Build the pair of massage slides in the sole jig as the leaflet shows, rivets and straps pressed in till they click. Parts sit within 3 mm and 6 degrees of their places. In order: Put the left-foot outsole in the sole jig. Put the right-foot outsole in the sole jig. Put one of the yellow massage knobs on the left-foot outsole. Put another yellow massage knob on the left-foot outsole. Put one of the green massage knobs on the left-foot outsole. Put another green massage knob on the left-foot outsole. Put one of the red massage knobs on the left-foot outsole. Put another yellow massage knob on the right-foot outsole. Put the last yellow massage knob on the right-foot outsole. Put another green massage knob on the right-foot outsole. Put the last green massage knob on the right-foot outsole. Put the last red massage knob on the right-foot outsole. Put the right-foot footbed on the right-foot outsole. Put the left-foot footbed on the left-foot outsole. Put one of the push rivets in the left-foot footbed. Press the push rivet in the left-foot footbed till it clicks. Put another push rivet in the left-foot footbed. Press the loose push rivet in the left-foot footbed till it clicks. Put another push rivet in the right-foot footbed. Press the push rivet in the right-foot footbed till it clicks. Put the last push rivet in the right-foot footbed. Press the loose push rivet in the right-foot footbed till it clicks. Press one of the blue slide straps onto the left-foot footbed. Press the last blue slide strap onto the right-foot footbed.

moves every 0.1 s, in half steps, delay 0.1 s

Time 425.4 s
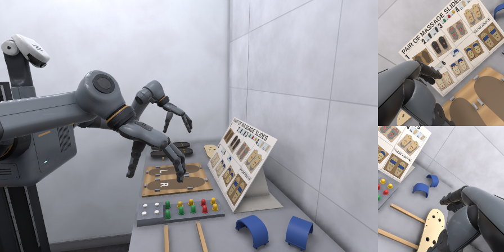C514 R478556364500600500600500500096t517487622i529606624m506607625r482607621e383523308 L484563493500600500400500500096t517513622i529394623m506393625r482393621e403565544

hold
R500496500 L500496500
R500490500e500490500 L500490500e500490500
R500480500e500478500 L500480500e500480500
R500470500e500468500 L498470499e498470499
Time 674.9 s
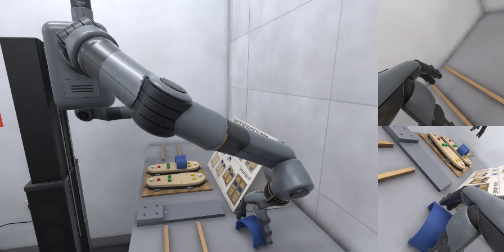C514 R544612383500600500461500592096t517488622i529605624m506607625r487540567e486515345 L463581555500600500477500403096t516513622i529394623m506393625r487460567e368540517

hold
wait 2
Rt500502501i500499500m500499500
Rt500512502i499494501m500494500
Rt500518502i499489501m500488500
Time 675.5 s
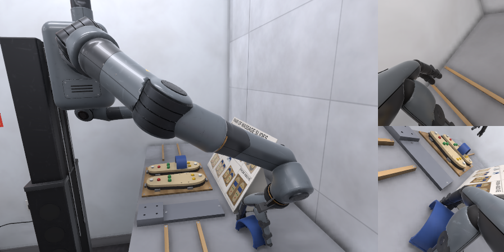C514 R545613383500600500461500592096t517488622i529604624m506607625r487540567e487516347 L463581555500600500477500403096t516513622i529394623m506393625r487460567e368540517

Rt500515501i499491500m500489500
Rt500507500i500496499m500489500
Rt500499500i501505499m500499500
Rt500507501i500501501m500499500r500500499
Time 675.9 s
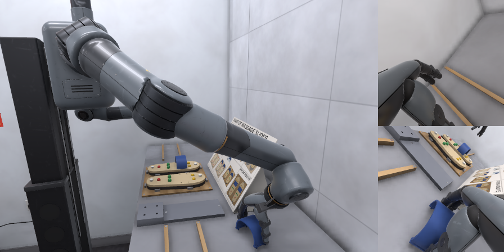C514 R545613383500600500461500592080t517499623i528596625m506596625r487540567e487516347 L463581555500600500477500403096t516513622i529394623m506393625r487460567e368540517

Rt501514501i500497501m500497500r500500497
Rt501518501i499492501m500494500
Rt500514501m500492500r500500497
Rt500514500m500491500r500500497
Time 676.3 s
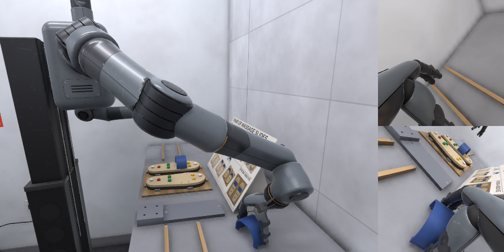C514 R545613383500600500461500592080t517502624i528597625m506598625r487540565e487516347 L463581555500600500477500403096t516513622i529394623m506393625r487460567e368540517

Rr500500497
Rt501514500r500500497
Rr500500497
R499486502
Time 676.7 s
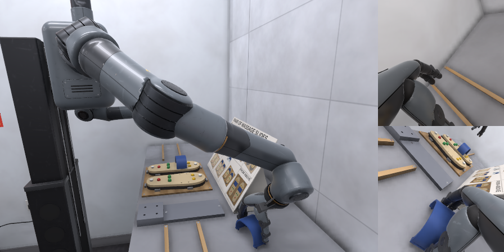C514 R545613383500600500461500592079t516502624i528597625m506597625r487540561e487516347 L463581555500600500477500403096t516513622i529394623m506393625r487460567e368540517

R499466502r500501498
R492448514500502500500
R478436532500504500500e489458456
R464442554500506500500r500501499e487458460
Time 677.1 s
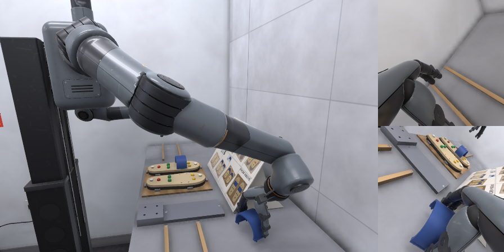C514 R544607384501600500461500592079t516502624i528597625m506597625r487541558e485512342 L463581555500600500477500403096t516513622i529394623m506393625r487460567e368540517

R451462573500508500500
R444482585501508503500
R445492587502510501500r500501499
R444498589502510501500
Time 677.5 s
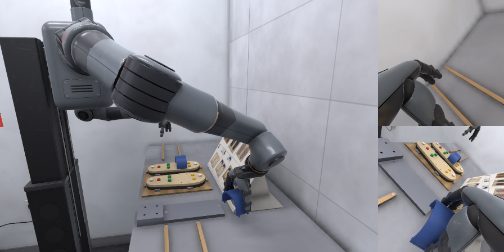C514 R534598399500600499466501594079t516502624i528597625m506597625r487542557e482506336 L463581555500600500477500403096t516513622i529394623m506393625r487460567e368540517

R443500587502510501500e504506506
R443498587500508500500
R445498587500508500500
R444498589502510501500
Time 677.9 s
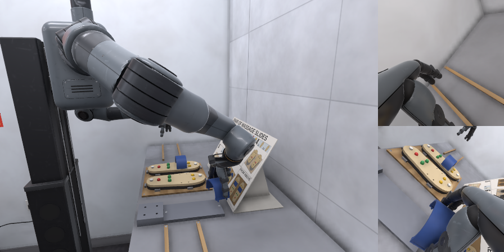C514 R524598416500600499473501596079t516502624i528597625m506597625r486543556e483508337 L463581554500600500477500403096t516513622i529394623m506393625r487460567e368540517

R445498587503510499500
R442498588501510498500
R442498588500510500500
R443498587502510501500
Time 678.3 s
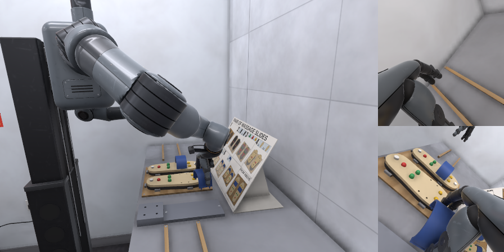C514 R512598436500600499479501598079t516502624i528597625m506597625r486543556e484514342 L463581555500600500477500403096t516513622i529394623m506393625r487460567e368540517

R446500585502510501500
R447508582500508500500
R453516573501508498500
R465524555503506499500
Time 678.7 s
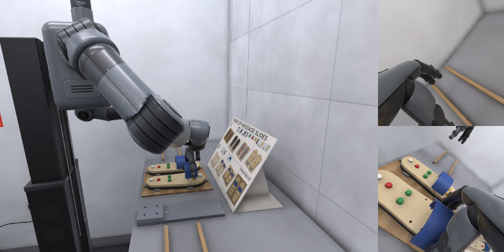C514 R499598458499600499487501599079t516502624i528597625m506597625r486543556e482526352 L463581555500600500477500403096t516513622i529394623m506393625r487460567e368540517

R478530530
R493524512500502500500
R499510502
hold
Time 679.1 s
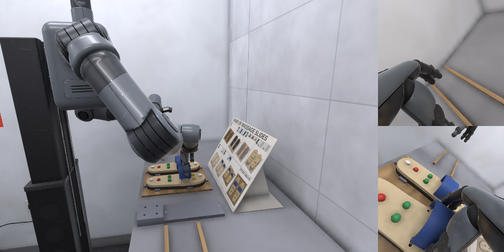C514 R494604466500600499490500599079t516502624i528597625m506597625r486543556e479533359 L463581555500600500477500403096t516513622i529394623m506393625r487460567e368540517

hold
hold
R498502499
R499508497
R500510496
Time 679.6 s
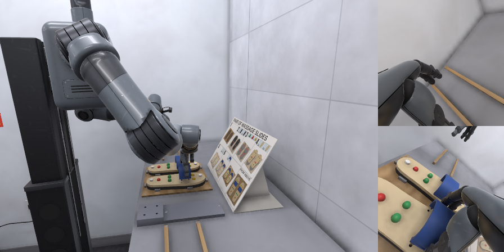C514 R494604466500600500490500600079t516502624i528597625m506597625r486543556e479533359 L463581555500600500477500403096t516513622i529394623m506393625r487460567e368540517

R500510496
R499512497
R500510500
R499508502
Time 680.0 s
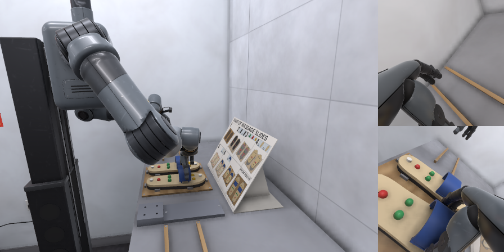C514 R493607465500600500490500600079t516502624i528597625m506597625r486543556e479534359 L463581555500600500477500403096t516513622i529394623m506393625r487460567e368540517

R500506500
hold
hold
hold
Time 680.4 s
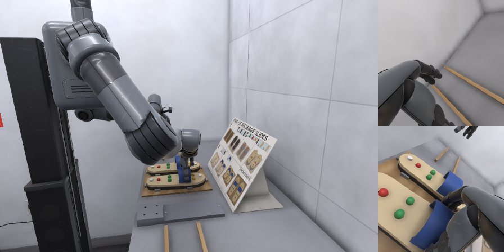C514 R493608465500600500490500600079t516502624i528597625m506597625r486543556e478534359 L463581555500600500477500403096t516513622i529394623m506393625r487460567e368540517

R500500500t502520500i499491502m500488500
R499504502t502522500i499490502
R499508502t502523499i499489501m500487499
R499510502
R500516500
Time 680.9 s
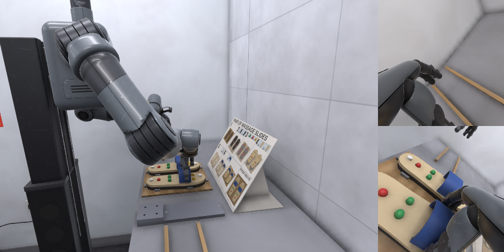C514 R493608466500600500490500600078t517502624i528596626m506597625r486543556e478534360 L463581554500600500477500403096t516513622i529394623m506393625r487460567e368540517

R500520500
R501522498
R499526497
R499530497
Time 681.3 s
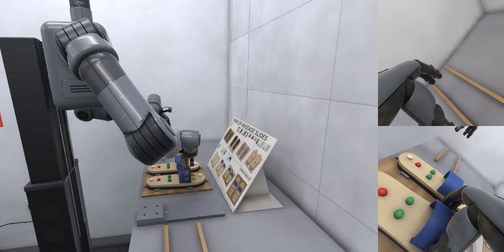C514 R493609466500600500490500600079t517500623i528595625m506595624r486543556e478534360 L463581554500600500477500403096t516513622i529394623m506393625r487460567e368540517

R501532498
R504502502500500500500
hold
R503500503
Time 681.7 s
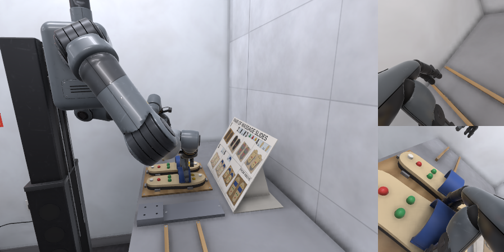C514 R493610466500600500490500600079t517500623i528596625m506596624r486543556e478535360 L463581554500600500477500403096t516513622i529394623m506393625r487460567e368540517

hold
hold
hold
hold
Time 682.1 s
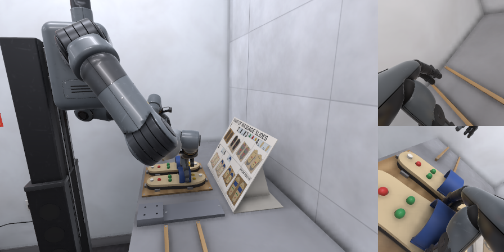C514 R494610466500600500490500600079t517500623i528596625m506596624r486543556e478535360 L463581554500600500478500403096t516513622i529394623m506393625r487460567e368540517

R500500500
R498500499
hold
R498500499
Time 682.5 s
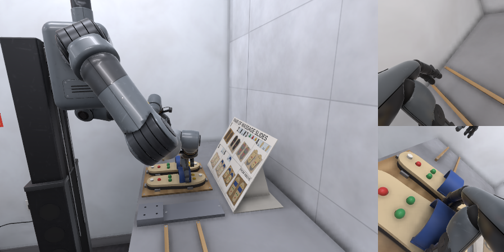C514 R494610466500600500490500599079t516500623i528596625m506596624r486543556e478535360 L463581555500600500477500403096t516513622i529394623m506393625r487460567e368540517

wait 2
Rt501519500i500492501m500491500
Rt500506500i500497500m500497500
Rt500499500i500501500m500501500
Rt500499500i500501500m500501500
Rt500498500i500502500m500501500
Rt500498500i500502500m500502500
Rt500493500i500503500m500506500r500499502
Rt501489498i501506499m500509500r500499505
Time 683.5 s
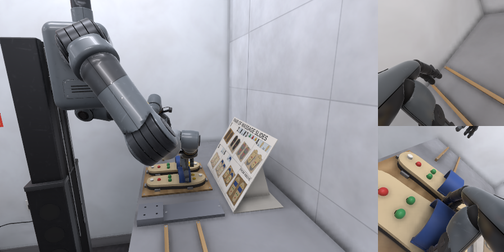C514 R493610466500600500490500600084t516498623i528598625m506598624r486543556e478535360 L463581555500600500477500403096t516513622i529394623m506393625r487460567e368540517

Ri501506499m500507501r500499505
Rt501495499r500499505
Rr500499505
Rr500499505
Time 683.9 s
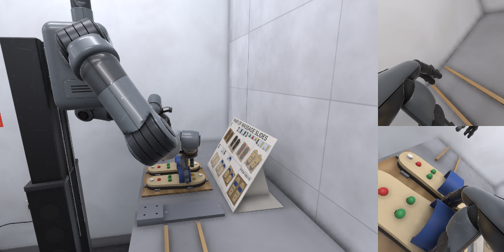C514 R493610466500600500490500600096t517487621i529606624m506607625r487541562e478535360 L463581555500600500477500403096t516513622i529394623m506393625r487460567e368540517

hold
hold
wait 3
R500498500
R500496500
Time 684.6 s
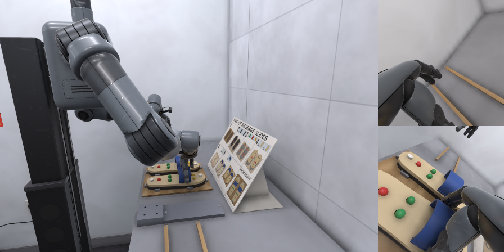C514 R493610466500600500490500600096t517487622i529606624m506607625r487540567e478535360 L463581555500600500477500403096t516513622i529394623m506393625r487460567e368540517

R500494500
R500492500
R500476500
R502454496
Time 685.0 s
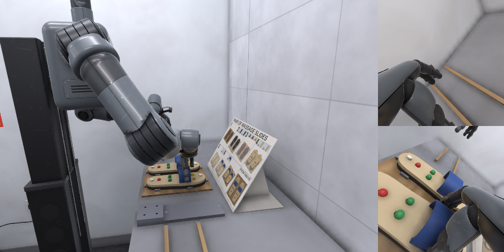C514 R493608466500600500490500600096t517487622i529606624m506607625r487540567e478534360 L463581555500600500477500403096t516513622i529394623m506393625r487460567e368540517

R506434485
R512424468
R521428446499498502500
R532438427
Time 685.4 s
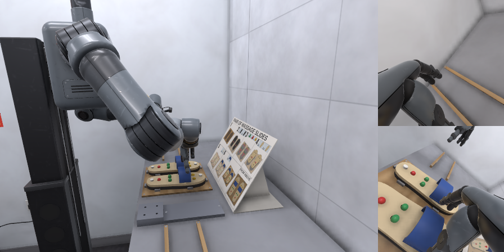C514 R495595463501600500490500600096t517487622i529606624m506607625r487540567e480529354 L463581555500600500477500403096t516513622i529394623m506393625r487460567e368540517

R536450416
R536456411
R537460409
R539462410
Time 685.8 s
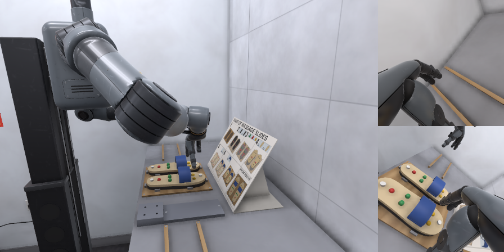C514 R501584448500600500490500599096t517487622i529606624m506607625r487540567e481514339 L463581555500600500477500403096t516513622i529394623m506393625r487460567e368540517

R537468414
R534478421
R526500446
R515516470
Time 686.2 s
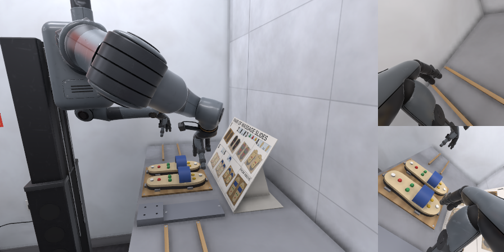C514 R509576428500600501490499599096t517487622i529606624m506607625r487540567e477498328 L463581555500600500477500403096t516513622i529394623m506393625r487460567e368540517

R506514485
hold
R500502500
hold
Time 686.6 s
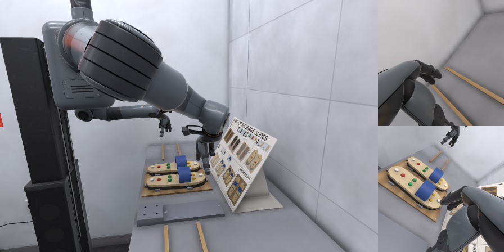C514 R511578422500600501490499599096t517487622i529606624m506607625r487540567e476496327 L463581555500600500477500403096t516513622i529394623m506393625r487460567e368540517

R500500500
hold
hold
hold
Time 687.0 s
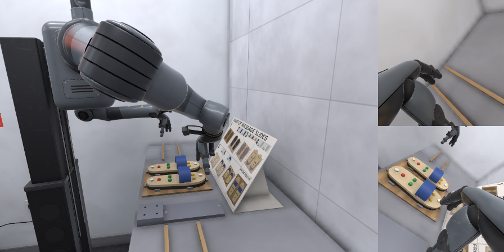C514 R511578422500600500490500599096t517487622i529606624m506607625r487540567e476497327 L463581555500600500477500403096t516513622i529394623m506393625r487460567e368540517

hold
hold
hold
hold
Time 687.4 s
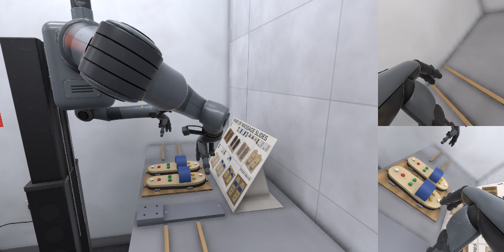C514 R511578422500600500490500599096t517487622i529606624m506607625r487540567e476497327 L463581555500600500477500403096t516513622i529394623m506393625r487460567e368540517

done
